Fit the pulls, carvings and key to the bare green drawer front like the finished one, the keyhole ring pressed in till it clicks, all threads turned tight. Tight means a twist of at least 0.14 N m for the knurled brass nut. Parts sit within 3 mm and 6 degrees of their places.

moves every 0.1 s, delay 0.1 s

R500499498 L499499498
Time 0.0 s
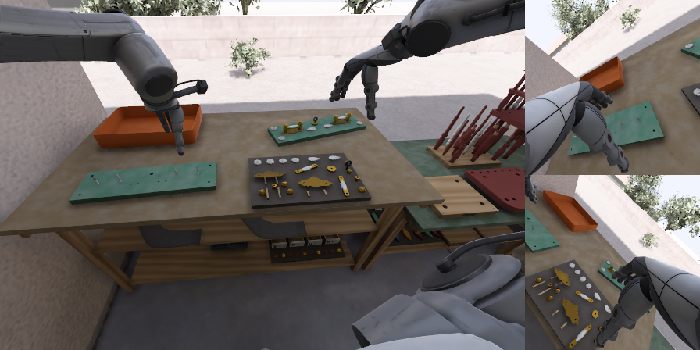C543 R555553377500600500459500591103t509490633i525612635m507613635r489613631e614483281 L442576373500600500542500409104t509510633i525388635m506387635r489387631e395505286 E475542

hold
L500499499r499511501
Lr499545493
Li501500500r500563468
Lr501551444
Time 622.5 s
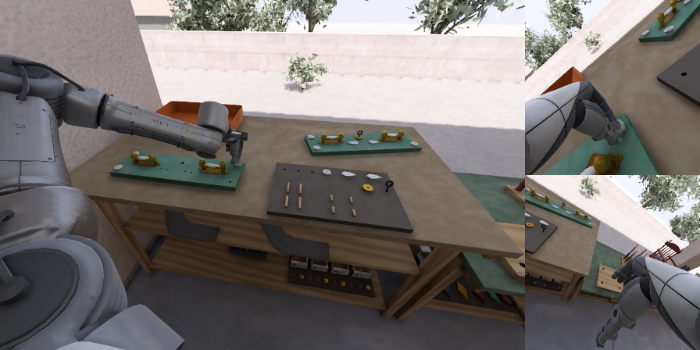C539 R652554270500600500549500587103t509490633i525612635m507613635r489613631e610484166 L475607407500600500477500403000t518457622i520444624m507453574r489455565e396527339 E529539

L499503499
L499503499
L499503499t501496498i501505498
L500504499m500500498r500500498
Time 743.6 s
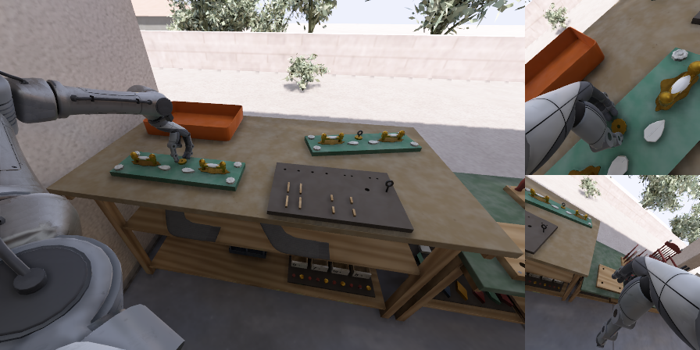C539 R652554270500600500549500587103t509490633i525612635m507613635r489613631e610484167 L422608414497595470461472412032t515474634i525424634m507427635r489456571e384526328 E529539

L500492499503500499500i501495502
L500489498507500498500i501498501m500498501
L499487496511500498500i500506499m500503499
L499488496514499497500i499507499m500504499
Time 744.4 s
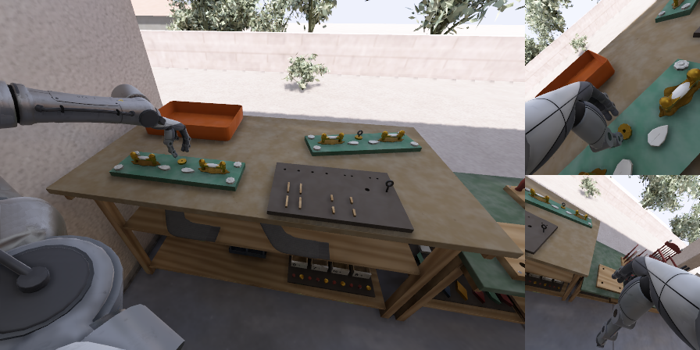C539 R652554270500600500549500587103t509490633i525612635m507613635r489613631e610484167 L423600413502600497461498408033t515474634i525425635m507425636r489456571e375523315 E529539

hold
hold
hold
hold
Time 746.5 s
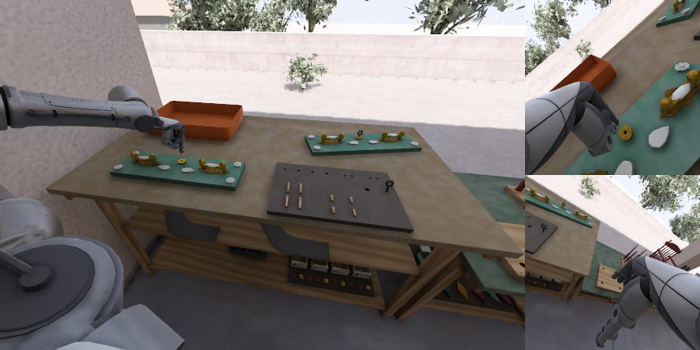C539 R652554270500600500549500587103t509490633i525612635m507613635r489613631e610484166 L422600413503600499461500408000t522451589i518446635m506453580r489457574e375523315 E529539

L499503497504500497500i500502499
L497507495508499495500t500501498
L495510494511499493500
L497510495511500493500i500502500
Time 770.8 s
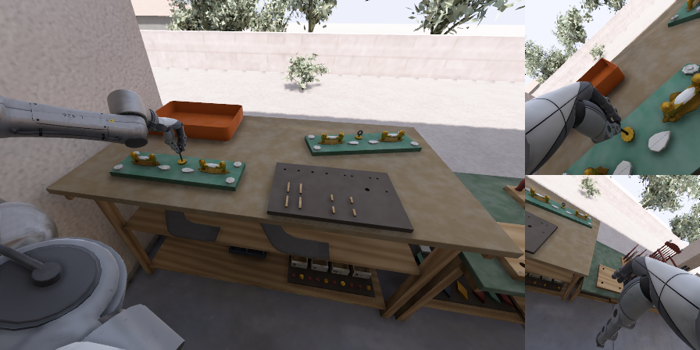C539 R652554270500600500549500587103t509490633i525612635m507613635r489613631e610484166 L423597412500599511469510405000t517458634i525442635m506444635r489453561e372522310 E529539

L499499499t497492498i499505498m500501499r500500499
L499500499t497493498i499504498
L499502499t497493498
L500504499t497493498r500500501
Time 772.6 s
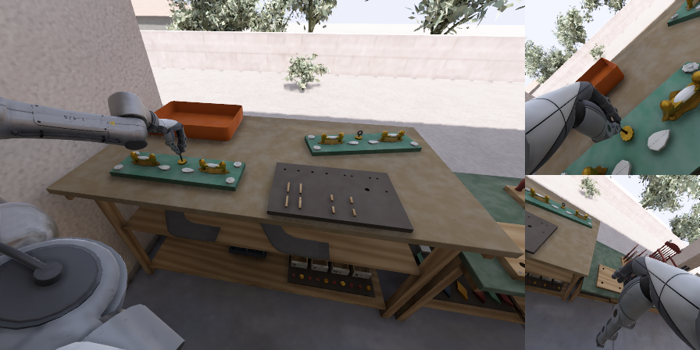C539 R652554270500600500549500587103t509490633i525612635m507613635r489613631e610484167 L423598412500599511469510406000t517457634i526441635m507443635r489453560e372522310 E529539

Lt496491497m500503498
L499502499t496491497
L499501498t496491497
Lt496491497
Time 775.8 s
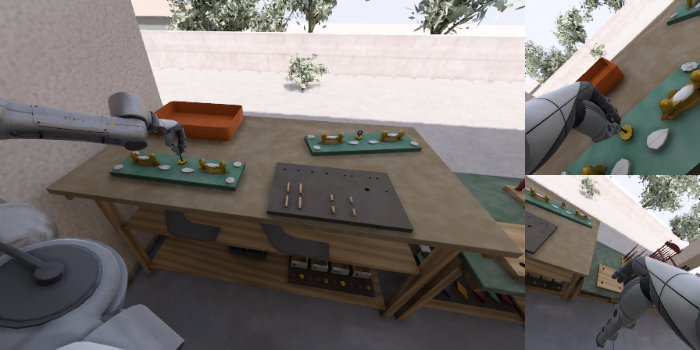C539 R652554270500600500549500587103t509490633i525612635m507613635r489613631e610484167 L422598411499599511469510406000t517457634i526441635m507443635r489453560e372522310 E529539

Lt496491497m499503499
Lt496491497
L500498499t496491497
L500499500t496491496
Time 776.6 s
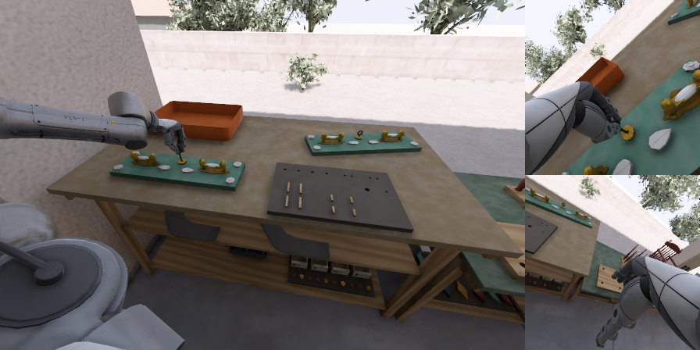C539 R652554270500600500549500587103t509490633i525612635m507613635r489613631e610484167 L422598412499599511469510406000t517457633i526441635m507443635r489453560e372522310 E529539

Lt496491497
Lt496491497
L499503499t496491497
Lt496491497
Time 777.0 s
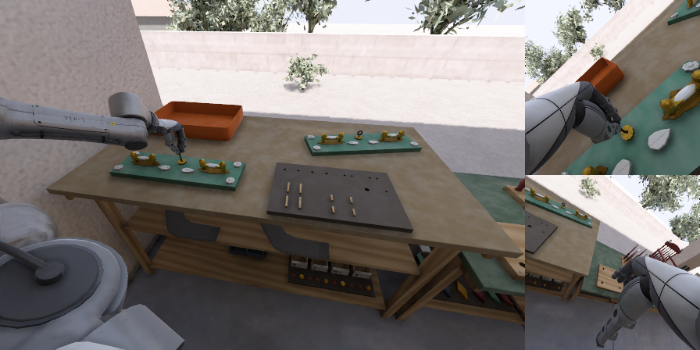C539 R652554270500600500549500587103t509490633i525612635m507613635r489613631e610484167 L422599412499599511469510406000t517457633i526441635m507443635r489453560e372522310 E529539

Lt496491497
Lt496491497
Lt496491497
Lt496491497
L499503500t496491497m500504498
L499502501t496491497i499505498
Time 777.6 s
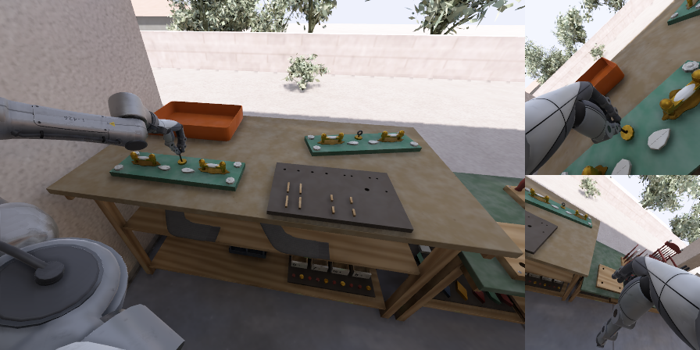C539 R652554270500600500549500587103t509490633i525612635m507613635r489613631e610484167 L422599412499599511469510406000t517457633i526441635m507443635r489453560e372522310 E529539

L499501501t496491497
L499501501t496491497
L500500500t496491497
L501499500t496491497
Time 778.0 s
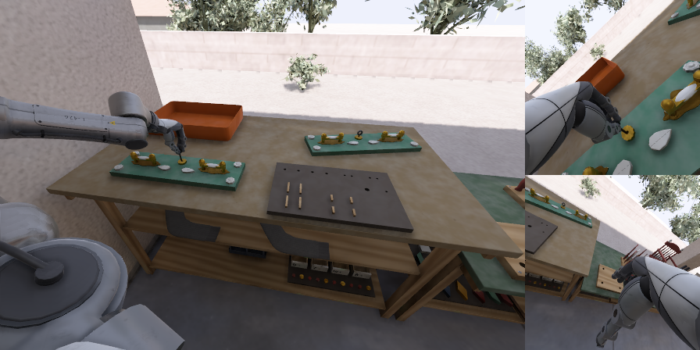C539 R652554270500600500549500587103t509490633i525612635m507613635r489613631e610484167 L422598412499599511469510406000t517457633i526441635m507443635r489453560e372522311 E529539

L502500500t496491497
L502499499t496491497
Lt496491497
L500500499t496491497
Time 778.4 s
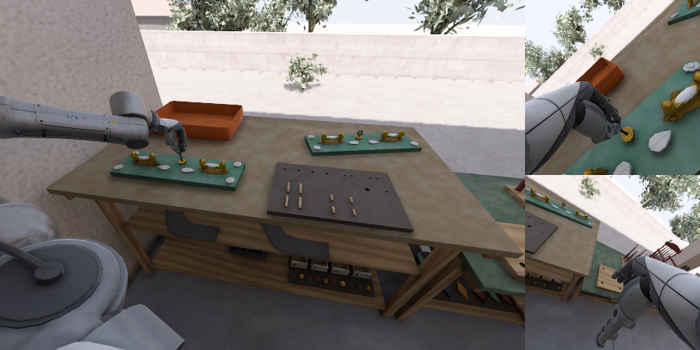C539 R652554270500600500549500587103t509490633i525612635m507613635r489613631e610484167 L423598412499599511469510406000t517457633i526441635m507443635r489453560e372522311 E529539

L500501499t496491497
L500502499t496491497
Lt496491497
Lt496491497
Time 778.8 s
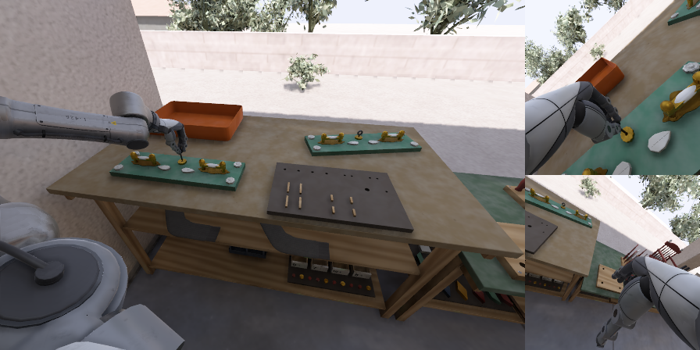C539 R652554270500600500549500587103t509490633i525612635m507613635r489613631e610484167 L423598412499599511469510406000t517457633i526441635m507443635r489453560e372522311 E529539

Lt496491497
L500501499t496491497
L500501498t496491497
L500500498t496491497
L501499498t496491497
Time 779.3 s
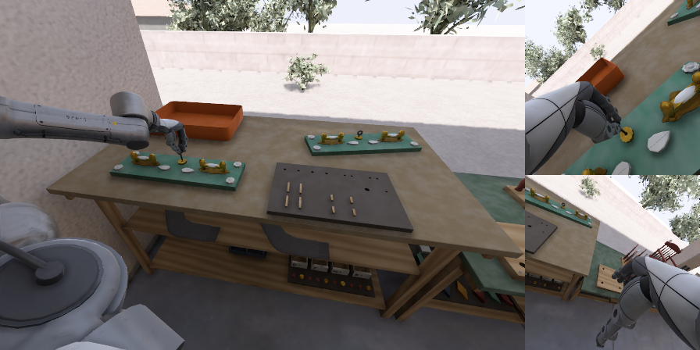C539 R652554270500600500549500587103t509490633i525612635m507613635r489613631e610484167 L423598412499599511469510405000t517457633i526441635m507443635r489453560e372522311 E529539

L500500498t496491497
L500499498t496491497
L500499497t496491497
L500500498t496491497
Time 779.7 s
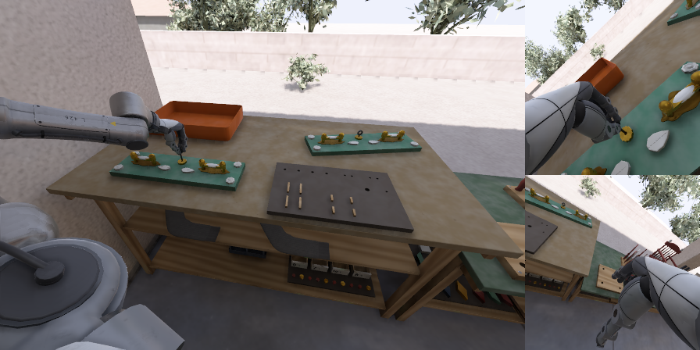C539 R652554270500600500549500587103t509490633i525612635m507613635r489613631e610484167 L423598412499599511469510405000t517457634i526441635m507443635r489453560e372522310 E529539

L499501499t496491497
L500502499t496491497
L500502499t496491497
L500502500t496491497
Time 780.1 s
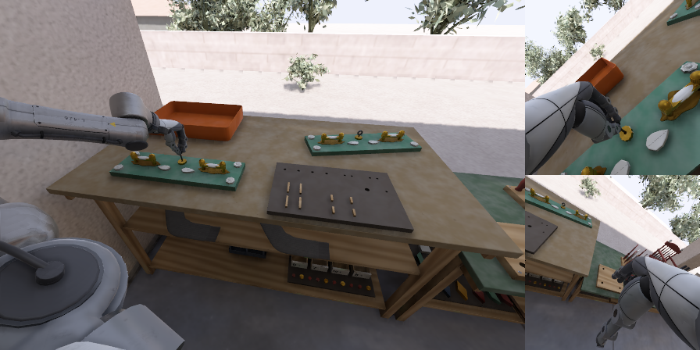C539 R652554270500600500549500587103t509490633i525612635m507613635r489613631e610484167 L423599411499599511469510406000t517457634i526441635m507443635r489453560e372522310 E529539

Lt496491497
L499500499t496491497
L498501498t496491497
L499501498t496491497
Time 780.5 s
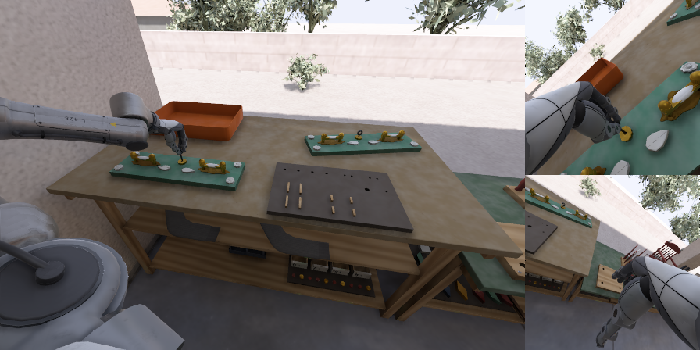C539 R652554270500600500549500587103t509490633i525612635m507613635r489613631e610484167 L423598411499599511469510406000t517457634i526441635m507443635r489453560e372522310 E529539

L498499498t496491497
L498500498t496491497
L499499499t496491497i499505499
L498498499t496491497
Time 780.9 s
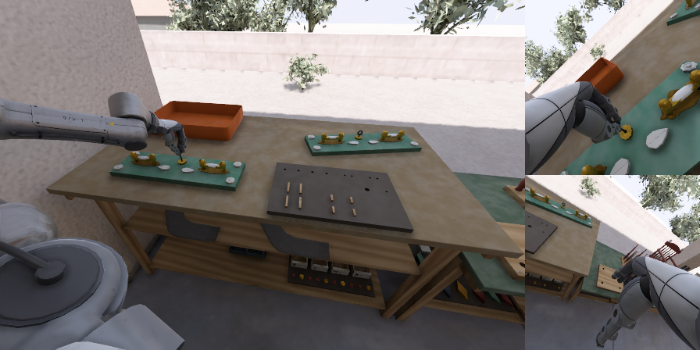C539 R652554270500600500549500587103t509490633i525612635m507613635r489613631e610484167 L423598411499599511469510406000t517457634i526441635m507443635r489453560e372522309 E529539

L498500500t496491497
L499501500t496491497
L500502499t496491497
Lt496491497
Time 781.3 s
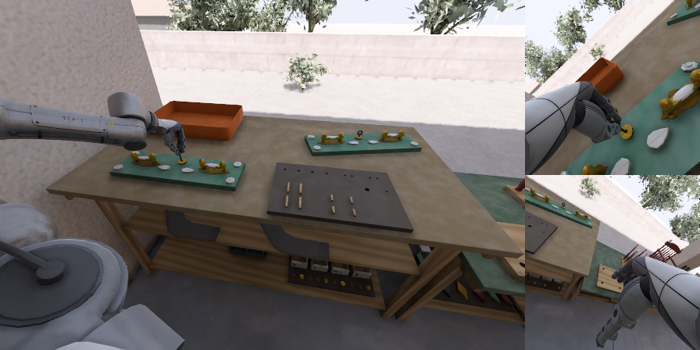C539 R652554270500600500549500587103t509490633i525612635m507613635r489613631e610484167 L422598411499599511469510406000t517457634i526441635m507443635r489453560e372522310 E529539

Lt496491497
Lt496491497
L498501500t496491497
Lt496491497
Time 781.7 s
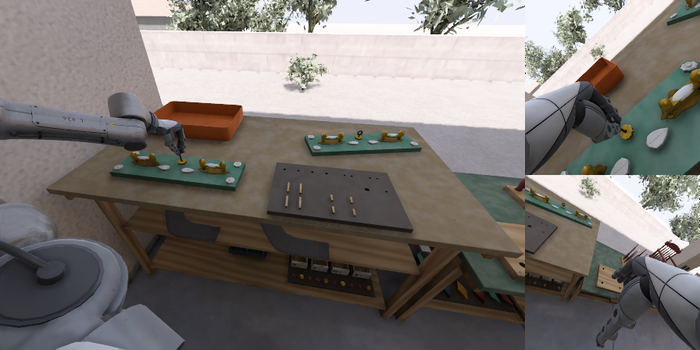C539 R652554270500600500549500587103t509490633i525612635m507613635r489613631e610484167 L422598411499599511469510406000t517457634i526441636m507443635r489453560e372522310 E529539

L498500500t496491497
L498499501t496491497
Lt496491497i499505498
Lt496491497
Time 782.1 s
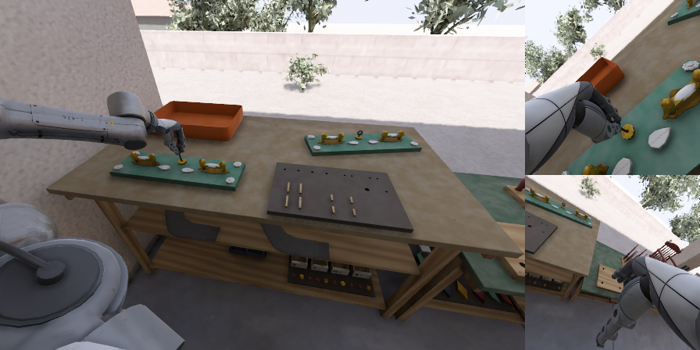C539 R652554270500600500549500587103t509490633i525612635m507613635r489613631e610484167 L422598412499599511469510406000t517457634i526442635m507443635r489453560e372522310 E529539

L501499499t496491497
Lt496491497
L500501500t496491497
Lt496491497
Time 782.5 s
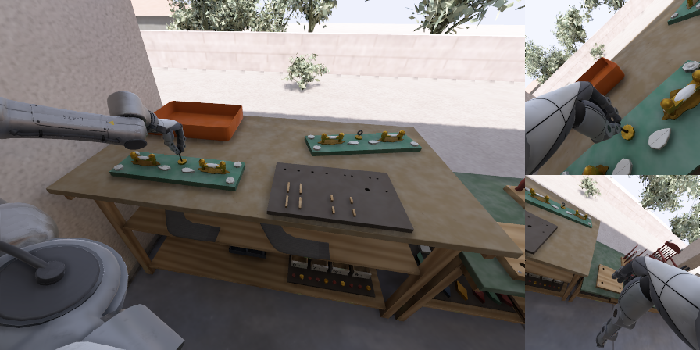C539 R652554270500600500549500587103t509490633i525612635m507613635r489613631e610484167 L422598412499599511469510406000t517457634i526442635m507443635r489453560e372522310 E529539

L499502500t496491497
L500502499t496491497
L500503499t496491497
L499502499t496491497
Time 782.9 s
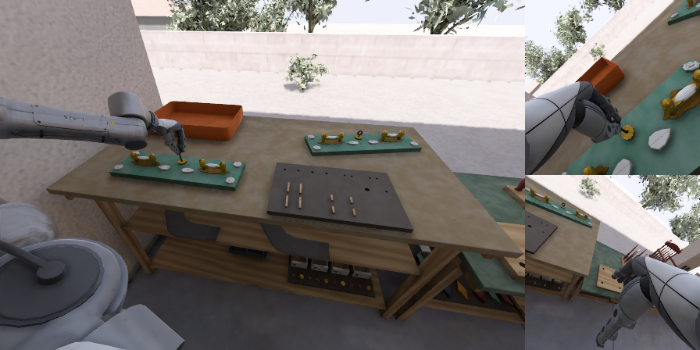C539 R652554270500600500549500587103t509490633i525612635m507613635r489613631e610484167 L422598412499599511469510406000t517457634i526442635m507443635r489453560e372522310 E529539

L498501501t496491497
L499501501t496492497
L500500500t496492497
L501499500t496492497
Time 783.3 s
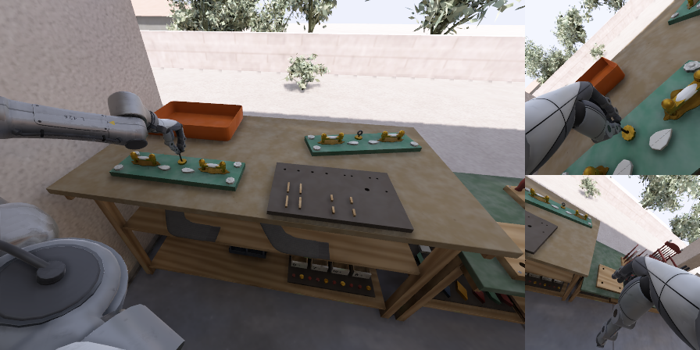C539 R652554270500600500549500587103t509490633i525612635m507613635r489613631e610484167 L422598412499599511469510406000t517457634i526442635m507443635r489453560e372522310 E529539

L501500501t496491497
L501499500t497491497
L501498499t497491497
L501499499t497491497
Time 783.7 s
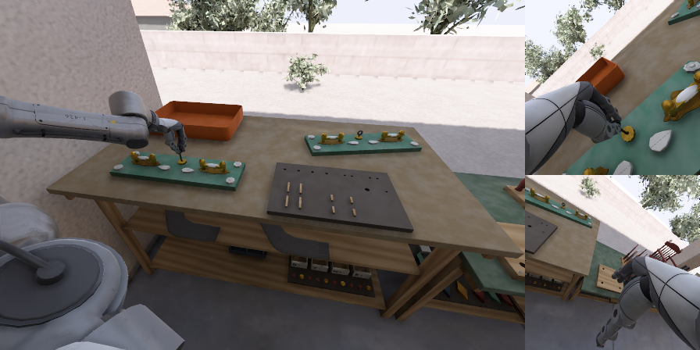C539 R652554270500600500549500587103t509490633i525612635m507613635r489613631e610484167 L422598412499599511469510405000t517457634i526442635m507443635r489453560e372522311 E529539

L501501500t497491497
L500502500t497491497
L500503499t497491497
L499503499t497492498
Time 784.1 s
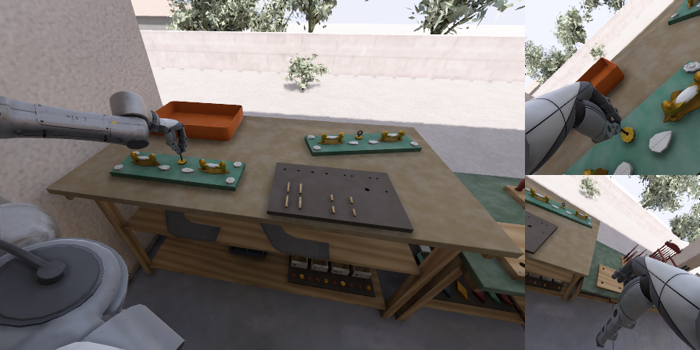C539 R652554270500600500549500587103t509490633i525612635m507613635r489613631e610484167 L423598413499599511469510406000t517457633i526442635m507443635r489453560e372522311 E529539

Lt497492498
Lt497492498
Lt497491497
Lt497491497
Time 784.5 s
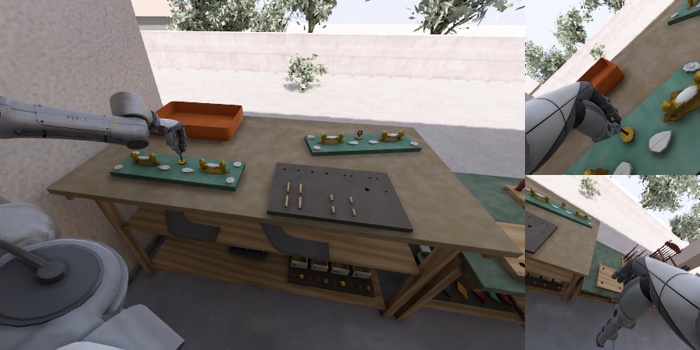C539 R652554270500600500549500587103t509490633i525612635m507613635r489613631e610484167 L423598413499599511469510406000t517457634i526441635m507443635r489453560e372522311 E529539

Lt497492497
Lt497492497
L500502499t497492497
L500501499t497492498
L499502499t497492498
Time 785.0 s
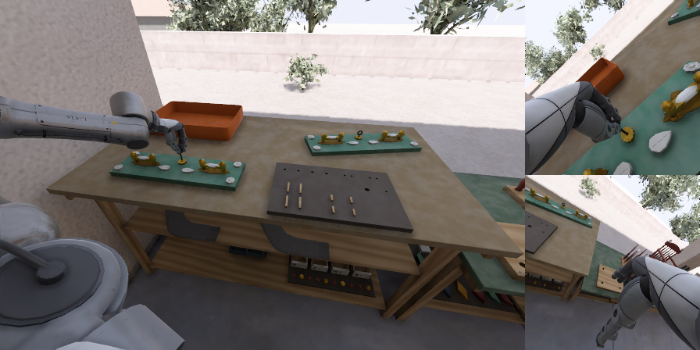C539 R652554270500600500549500587103t509490633i525612635m507613635r489613631e610484167 L423598413499599511469510406000t517457634i526441635m507443635r489453560e372522311 E529539

Lt497492498
L499503499t497492497
Lt497492497
L500502499t497492497
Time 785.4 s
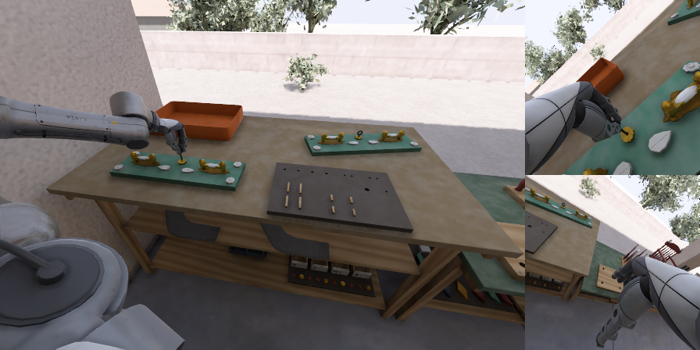C539 R652554270500600500549500587103t509490633i525612635m507613635r489613631e610484167 L423598413499599511469510406000t517457634i526441635m507443635r489453560e372522311 E529539

L501501498t497492497
Lt497492498
L500500498t497492498
Lt497492497
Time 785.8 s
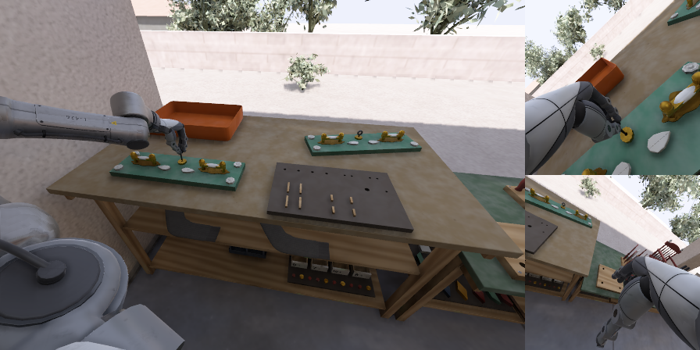C539 R652554270500600500549500587103t509490633i525612635m507613635r489613631e610484167 L423598412499599511469510406000t517457634i526441635m507443635r489453560e372522311 E529539

L500501498t497491497
L500500497t497492497
L500499497t497492497
L500501498t497492497
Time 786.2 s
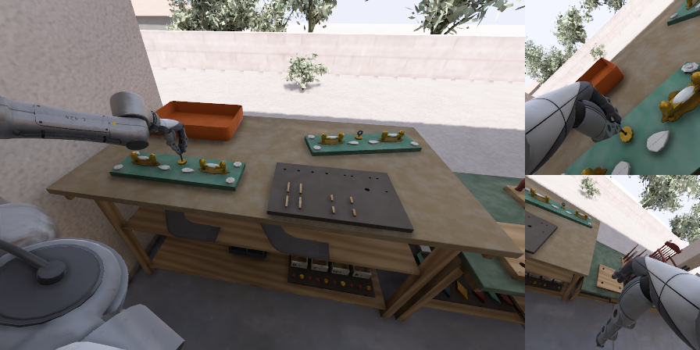C539 R652554270500600500549500587103t509490633i525612635m507613635r489613631e610484167 L423598412499599511469510405000t517457634i526441635m507443635r489453560e372522310 E529539

L500502499t497491497
Lt497491497
L500502500t497492497
Lt497492497
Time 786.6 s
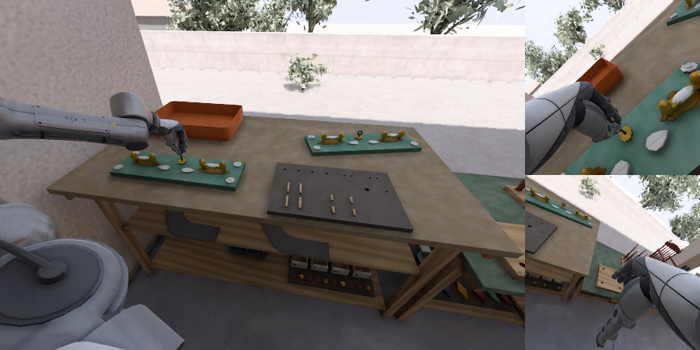C539 R652554270500600500549500587103t509490633i525612635m507613635r489613631e610484167 L423598412499599511469510406000t517457634i526441635m507443635r489453560e372522311 E529539

L500501498t497492497
L499500498t497492498
L498501499t497491498
L499502500t497491497
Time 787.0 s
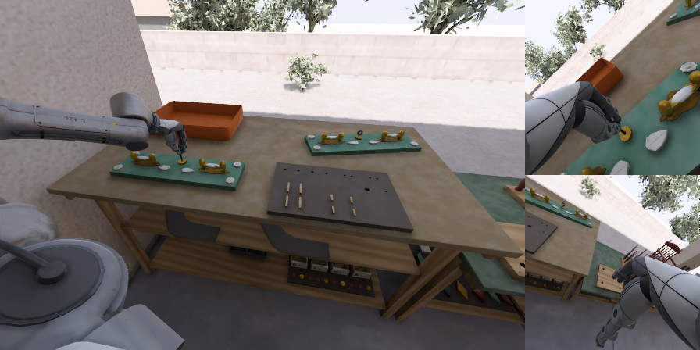C539 R652554270500600500549500587103t509490633i525612635m507613635r489613631e610484167 L423598411499599511469510406000t517457634i526441635m507443635r489453560e372522310 E529539

Lt497491497
L500503499t497491497
L499503499t497492497
L498502498t497492497
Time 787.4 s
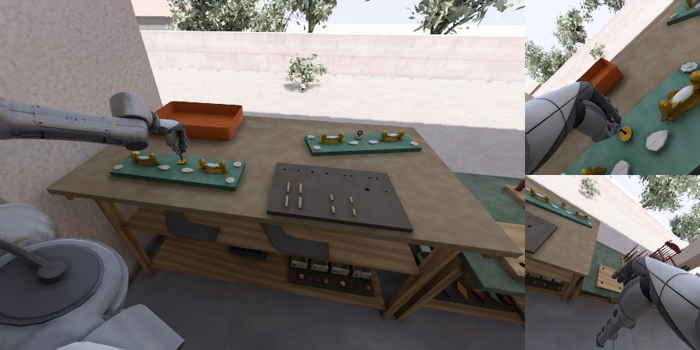C539 R652554270500600500549500587103t509490633i525612635m507613635r489613631e610484167 L423599412499599511469510406000t517457634i526441635m507443635r489453560e372522310 E529539

L497502497t497492497
L498501498t497491497
L498500499t497491497
Lt497491497
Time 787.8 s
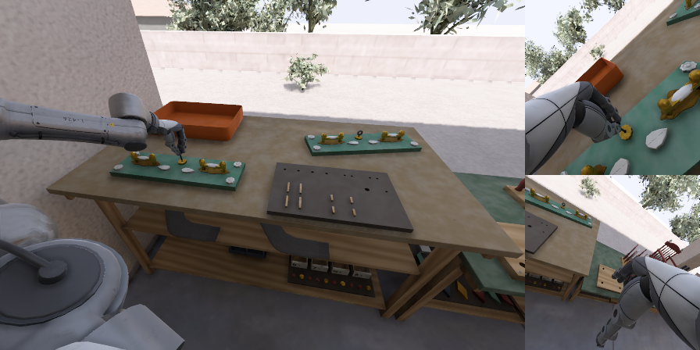C539 R652554270500600500549500587103t509490633i525612635m507613635r489613631e610484167 L423599411499599511469510406000t517457634i526441635m507443635r489453560e372522310 E529539

L498499499t497491497
L498499500t497491497
L498500500t497491497
L499501499t497491497
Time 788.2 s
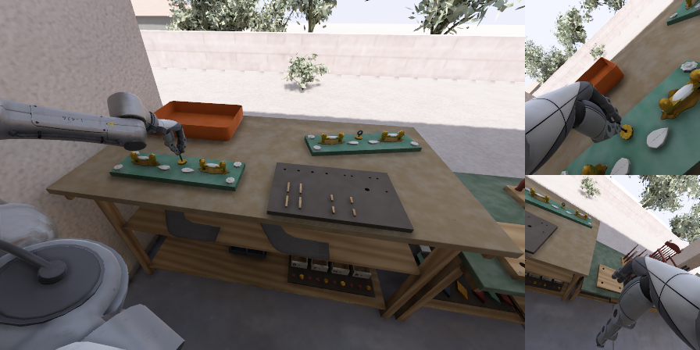C539 R652554270500600500549500587103t509490633i525612635m507613635r489613631e610484167 L422598411499599511469510406000t517457634i526441635m507443635r489453560e372522310 E529539

L500502499t497491497
L500502499t497491497
Lt497491497
Lt497491497
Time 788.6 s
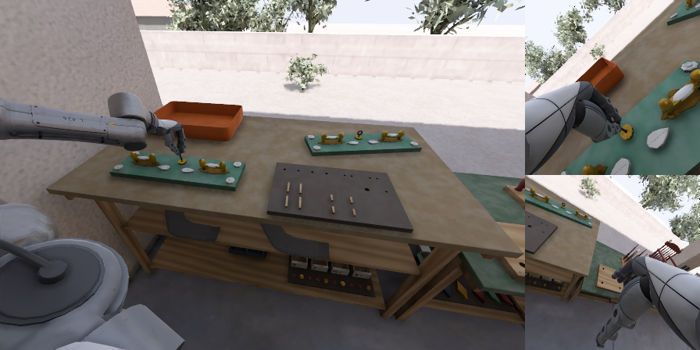C539 R652554270500600500549500587103t509490633i525612635m507613635r489613631e610484167 L422599411499599511469510406000t517457634i526441635m507443635r489453560e372522310 E529539

L499500500t497491497
L498500501t497491497
Lt497491497
Lt497491497
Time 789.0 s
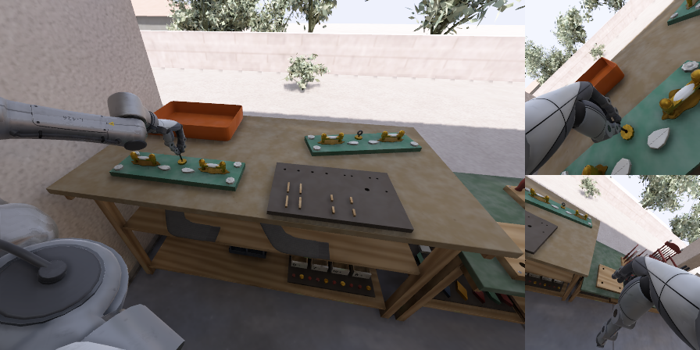C539 R652554270500600500549500587103t509490633i525612635m507613635r489613631e610484167 L422598412499599511469510406000t517457634i526441635m507443635r489453560e372522310 E529539

Lt497491497
Lt497491497
L500502499t497487496i498508497m499506497r500500501
L501504499499499500500t498481493i497510496m499509495
L501506500t498481493i497511496
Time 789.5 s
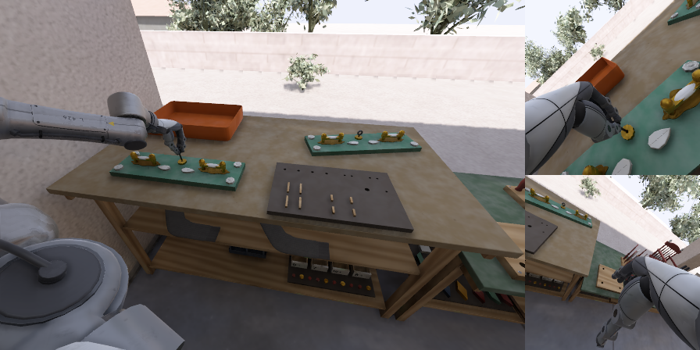C539 R652554270500600500549500587103t509490633i525612635m507613635r489613631e610484167 L422598412499599511469510405000t517457634i526442635m507443635r489453560e372522310 E529539

L500508500t498481492i497511495
L499510500t498482492r500500499
L499512500t498482493
L499514500t502480492i498511496m499509495
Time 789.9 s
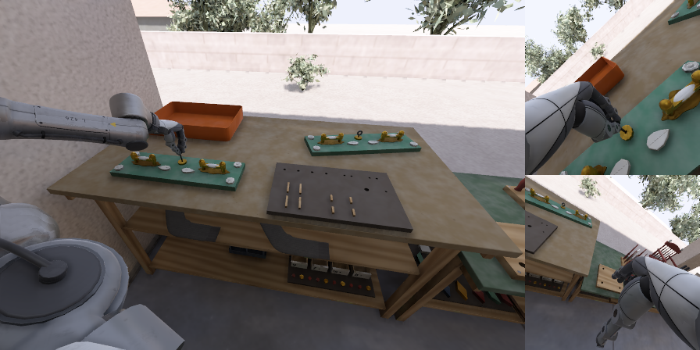C539 R652554271500600500549500587103t509490633i525612635m507613635r489613631e610485168 L422599412499599511469510405000t518456633i525441635m507443634r489453560e372522312 E529539

L498516500t502480492
L497518501t502480492
L497517502t502479491
L499510500500500499500t501483493
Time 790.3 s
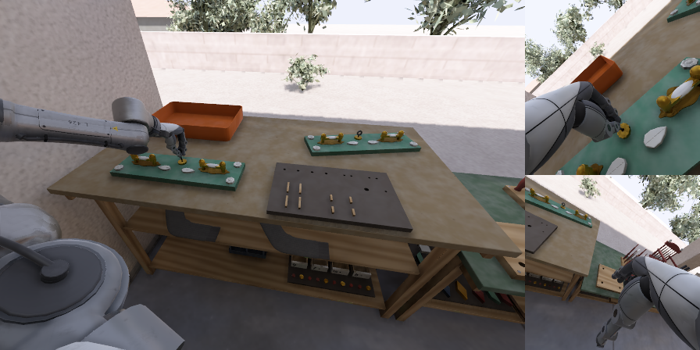C539 R652554270500600500549500587103t509490633i525612635m507613635r489613631e610485167 L422603412499599510470509405000t518453633i525443635m506444634r489453560e373523312 E529539

L500507498t501483493m500507497
L500507499t501483493m500504499
L501508500t501485494m500503499
L500504500t500491497i499508497m500501500
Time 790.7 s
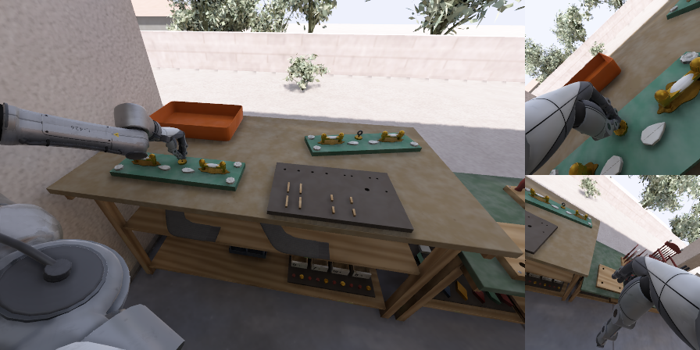C539 R652554270500600500549500587103t509490633i525612635m507613635r489613631e610484167 L422607412500599510470509405000t519449631i525442635m506450631r489453560e373524313 E529539

Lt500493497i499508497m500500501
Lt500490496i498509497m500501500
L501498499t501487495i497511496m500502499
L501496499t501485493i497512495m500503498
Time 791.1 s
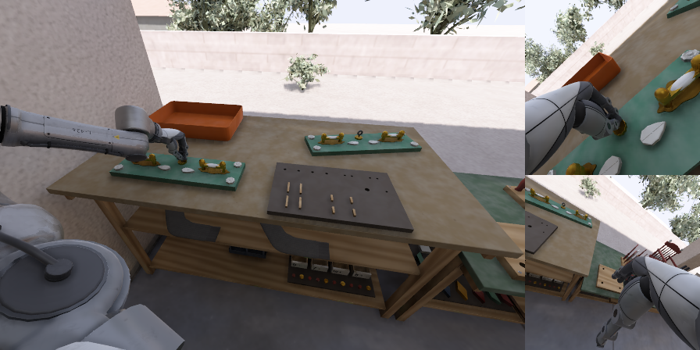C539 R652554270500600500549500587103t509490633i525612635m507613635r489613631e610484167 L422607412500599510470510405000t519449632i526442636m506451632r489453560e373524313 E529539

Lt501487494i497512495
Lt500494498i497509497m500500501
Lt499498499i497506498m500498502
Lt499497499
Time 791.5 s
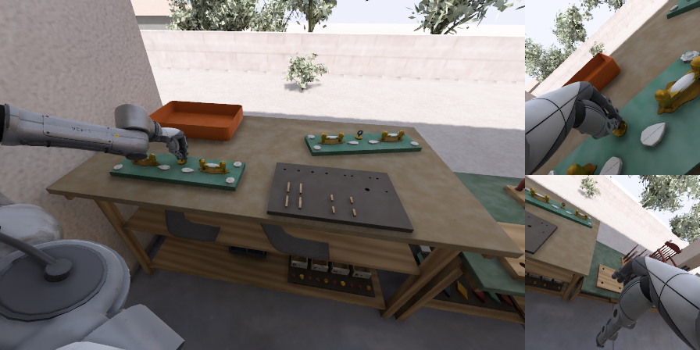C539 R652554270500600500549500587103t509490633i525612635m507613635r489613631e610484166 L422606412500599510470510405000t519449632i527442636m506451632r489453560e373524312 E529539

Lt500497499i498506498
Lt500496499
L500498499t500496499
L500497499t500496498i498508497
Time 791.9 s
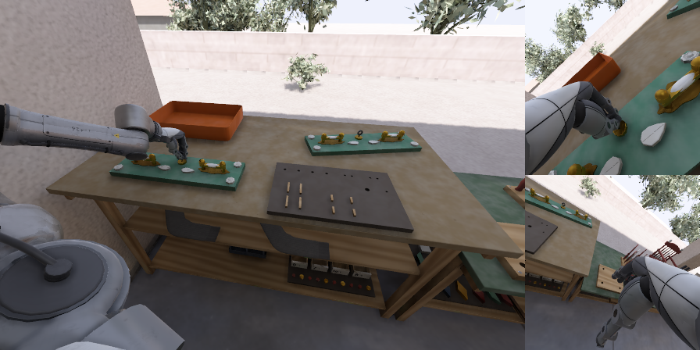C539 R652554270500600500549500587103t509490633i525612635m507613635r489613631e610484166 L422606412500599510470510405000t519449632i526441636m506450633r489453560e373524312 E529539

L500497499t500496498m500499500
L500496499t500496498
L500496499t500496499
L500496499t500496499
